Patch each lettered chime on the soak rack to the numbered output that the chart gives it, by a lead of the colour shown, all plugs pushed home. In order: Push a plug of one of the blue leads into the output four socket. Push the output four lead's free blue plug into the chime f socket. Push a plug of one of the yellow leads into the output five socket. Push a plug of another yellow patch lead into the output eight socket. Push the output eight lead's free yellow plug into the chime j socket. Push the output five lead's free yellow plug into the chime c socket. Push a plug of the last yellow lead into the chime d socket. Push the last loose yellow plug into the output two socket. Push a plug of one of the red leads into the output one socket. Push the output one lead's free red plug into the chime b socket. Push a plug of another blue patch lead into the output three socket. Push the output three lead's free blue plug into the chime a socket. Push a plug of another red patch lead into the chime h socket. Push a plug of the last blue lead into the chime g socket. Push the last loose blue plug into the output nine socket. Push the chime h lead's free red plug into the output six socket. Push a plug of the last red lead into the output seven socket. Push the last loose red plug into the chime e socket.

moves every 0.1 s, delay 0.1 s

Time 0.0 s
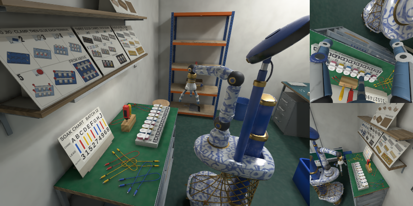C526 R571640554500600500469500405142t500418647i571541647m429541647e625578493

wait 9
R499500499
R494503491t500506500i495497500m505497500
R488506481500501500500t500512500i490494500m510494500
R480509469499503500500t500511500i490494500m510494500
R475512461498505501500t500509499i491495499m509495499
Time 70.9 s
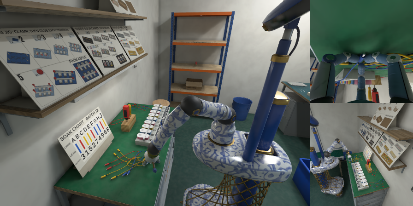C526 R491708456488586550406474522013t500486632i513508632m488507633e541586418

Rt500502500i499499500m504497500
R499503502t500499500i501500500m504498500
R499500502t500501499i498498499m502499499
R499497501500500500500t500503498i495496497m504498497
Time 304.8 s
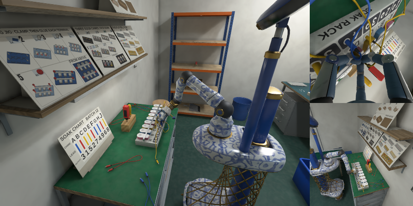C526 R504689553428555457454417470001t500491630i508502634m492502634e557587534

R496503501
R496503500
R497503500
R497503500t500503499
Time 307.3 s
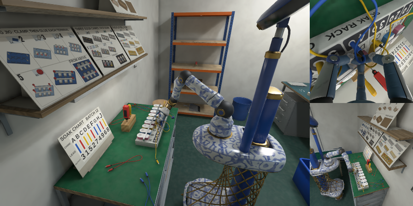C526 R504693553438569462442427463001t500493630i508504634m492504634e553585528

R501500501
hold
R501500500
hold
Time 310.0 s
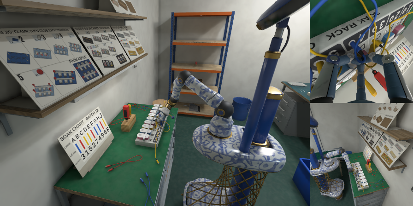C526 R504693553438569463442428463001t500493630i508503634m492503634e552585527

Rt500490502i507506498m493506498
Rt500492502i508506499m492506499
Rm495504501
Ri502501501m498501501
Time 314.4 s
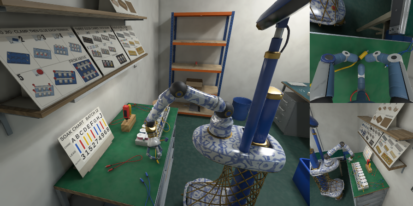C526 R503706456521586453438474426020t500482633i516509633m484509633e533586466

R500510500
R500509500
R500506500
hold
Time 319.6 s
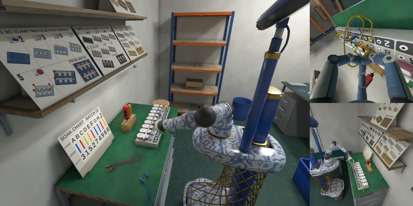C526 R507683516492554584412536468001t500492633i507504630m494507634e557602412

R500515501
R500508500t500506496i497499499m507493494
R500503500
hold
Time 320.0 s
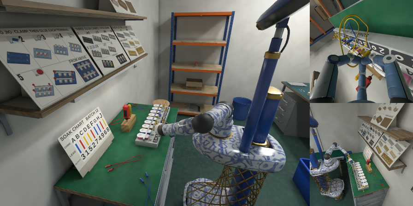C526 R507686516492554584413537468001t500492633i507504630m493507634e556606412

hold
hold
hold
R498503503500500501500
R496506505
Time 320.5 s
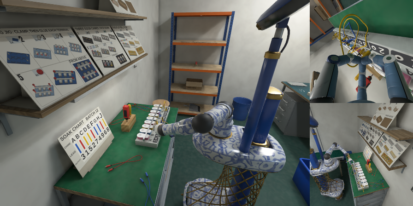C526 R507686516492554584413536468001t500492633i507504630m493507634e555606412

R495506505499500501500
R497505504
R498504503
R498504503
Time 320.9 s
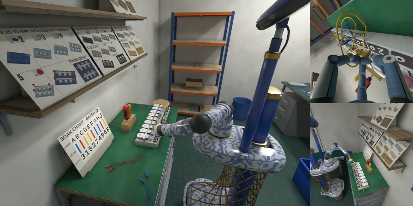C526 R505689518491555583412535468001t500492633i507504630m493507634e553608414

R497504503
R498503503
R498502503
R499502502
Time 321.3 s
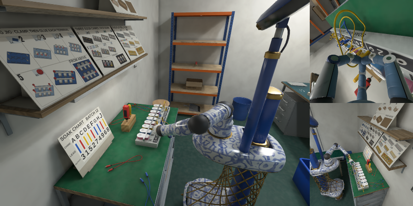C526 R504690519491555583412535468001t500492633i507504630m493507634e552609415

R499502501499500500500
R500502499497500500500i497498498m508492493
R501502499494500499500t500507495i496498497m509492492
R502502498492500499500t500508494i495497496m510491491
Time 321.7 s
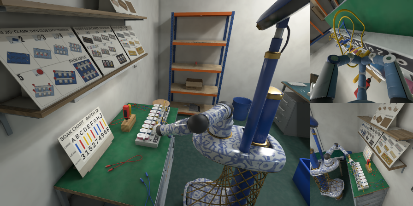C526 R504690519491557582412534467001t500492633i507504630m493507634e550606417

R502502498490500499500
R501502498490500499500
R500501500492500499500
R499501500495500499500
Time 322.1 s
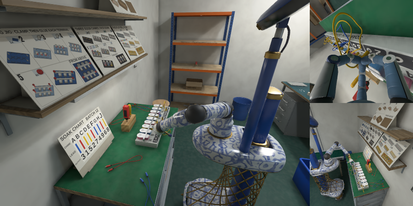C526 R505691519492567574413531463001t500492633i507504630m493507634e548595424

hold
hold
R500501499499499500500
hold
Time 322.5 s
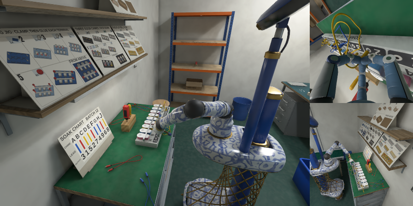C526 R505691519492569572413530462001t500492633i507504630m493507634e547594425

hold
hold
R501503500
R501504500
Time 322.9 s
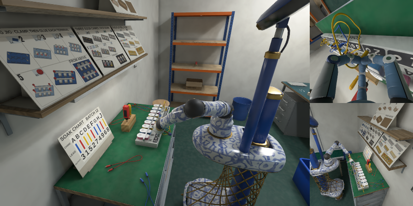C526 R505691519492569572413530461001t500492633i507503630m493507634e547593425

R501505500
R500506501
R500506501
R500507500
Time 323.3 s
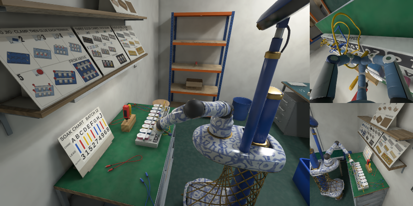C526 R505692519492569572413530461001t500491633i506503630m493506634e547594425

hold
hold
R500501500
R500499499
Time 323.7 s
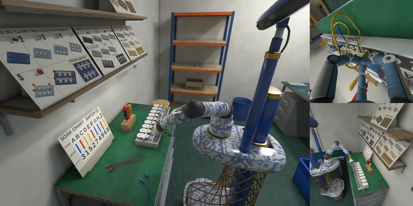C526 R505693519492569572413530461001t500491633i506503630m493506634e547595425

R500498499
hold
Rt500508496i496498498m509492493
Rt500508495i495498497m510492492
Ri496498497m509492492
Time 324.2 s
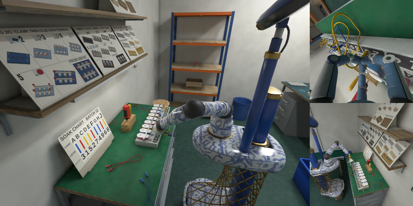C526 R505692518492569572413530461001t500492634i507504631m493507634e547594425

Rt500506496i498499499m507493494
Rt500505497i499500500m506494495
hold
Ri499500499
Rt500501497i501501500m502496496
Rt500495499i505503501m496500498
Rt500491500i508505502m492502498
R501499500500501500500t500491501m491503499
Rt500494500i505503501
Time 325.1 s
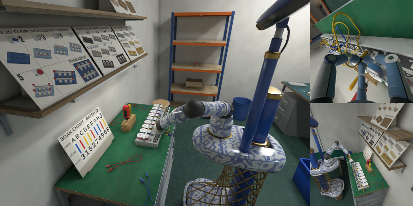C526 R505692518492569572413530461015t500484634i513508632m487508632e547594425

Rt500498499m497501500
hold
R500499499
R501493492
R501486482500499500500
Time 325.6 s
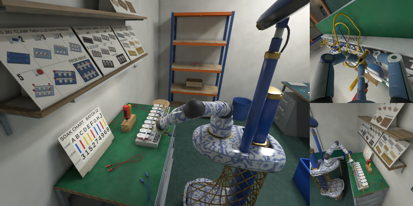C526 R505691517492569572413530462020t500482633i516509633m484509632e548593424

R499482467499497498500
R495483456498495496500e525484484
R492489452495491492500
R490495453492486489500
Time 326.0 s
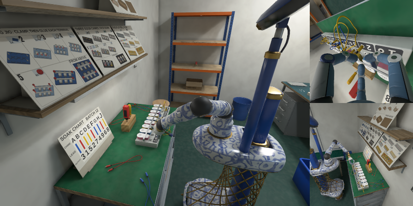C526 R504685503491571570416532456020t500482633i516509633m484509632e557586419

R490499457488483487500
R490500458486482486500
R490500460484481487500
R489499460484480488500
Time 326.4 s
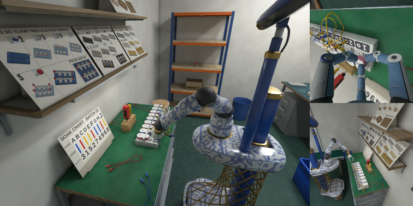C526 R500685485490583555436537432020t500482633i516509633m484509632e558573429

R489499459485479489500
R489499457487479490500
R488500456491478491500
R489500455495477492500e498501502
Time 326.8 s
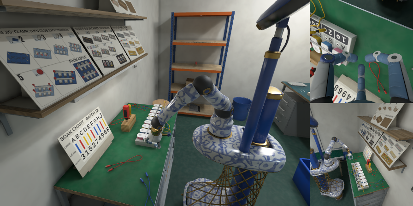C526 R496685467490593535465530411020t500482633i516509633m484509632e557566439

R489501454500476494500
R489501453504477496500
R490502454508477497500
R490501454510478498500
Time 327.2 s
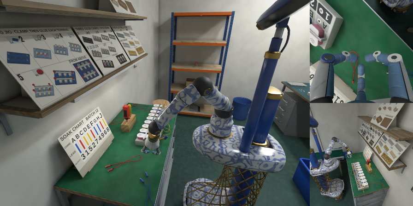C526 R490685445486593535503536407020t500482633i516509633m484509632e557571432

R490501454511478499500
R490501455511478499500
R490502454510478498500
R489502453508479497500
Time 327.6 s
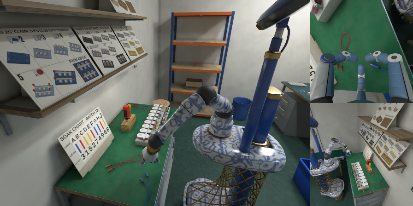C526 R486685429478588543528548417020t500482633i516509633m484509632e560579422

R489503454505483497500e500524483
R490505457503488498500
R493510469
R496513483500498500500
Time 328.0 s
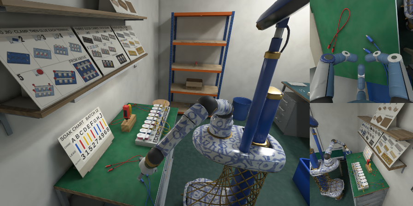C526 R482687410472585544547552429020t500482633i516509633m484509632e559590416

R498511493
R499506497
hold
hold
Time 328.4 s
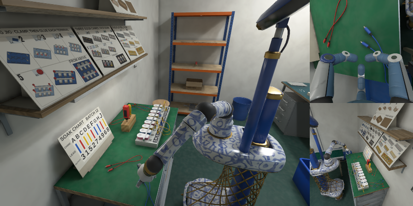C526 R481691407472586543548552429020t500482633i516509633m484509632e558593415

hold
hold
R500510507500498500500
R501521514500497500500
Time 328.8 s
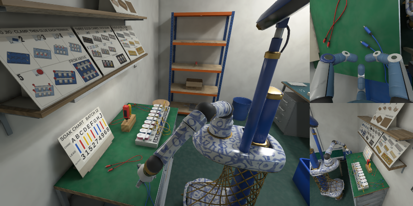C526 R481692408471586543548552429020t500482633i516509633m484509632e558593415

R501527517500497500500
R501527516499497500500
R501524511499497500500
R501520506
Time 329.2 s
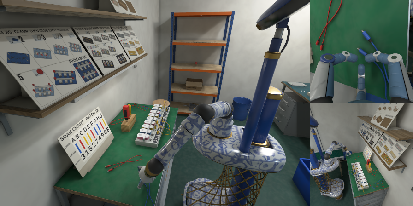C526 R481703414469586541552551431020t500482633i516509633m484509632e556596415

R501515502
R500511501
R500510500
R500509500
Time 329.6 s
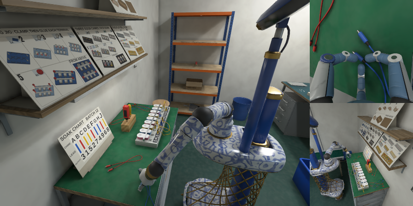C526 R481708415469586541552551432019t500482633i516508632m484508632e555599415

R500507500m500501501
hold
Ri500503502m500504502
Ri499504502
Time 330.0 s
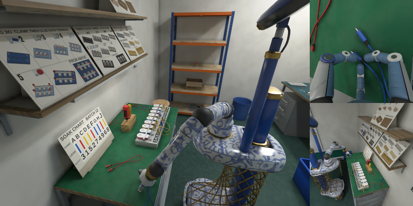C526 R481709414469586540552551431018t500482633i516506631m485506631e555600415

Ri499505502m500505502
hold
Rt500503500i497503502m502503502
Rt500505500i496501501m504500501
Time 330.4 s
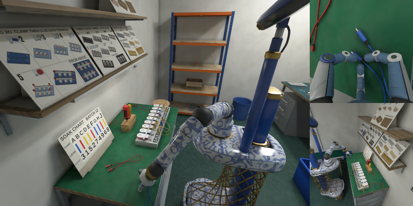C526 R482709414469586540552551431017t500483633i516506632m485506632e555599415

Rt500505500i496500501
Rt500499500i495500500m505500500
Ri499502500m505499500
Rm505499500
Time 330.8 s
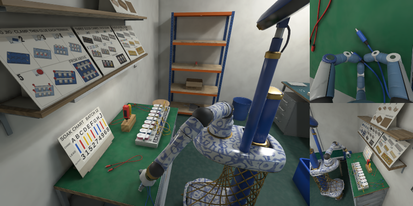C526 R482709414469586541552551431014t500484632i515505632m488505632e555600415

hold
Rm505499501
Ri499503501m505499500
Rm501501500
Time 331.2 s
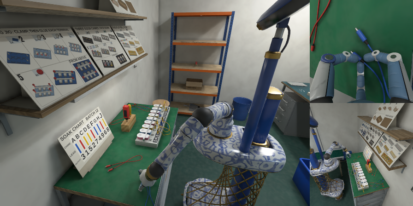C526 R482709414469586540552551431013t500483632i516505632m491503633e555600415

Rt500503499i495501499m504500497
Ri494500498m505499496
Rt500504499
R499502502t500503499
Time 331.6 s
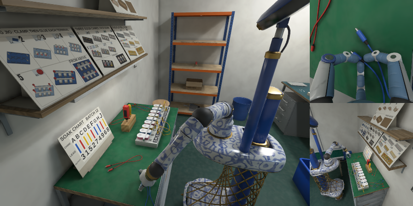C526 R482709414470586541552551431011t500485631i515505631m491503632e555600415

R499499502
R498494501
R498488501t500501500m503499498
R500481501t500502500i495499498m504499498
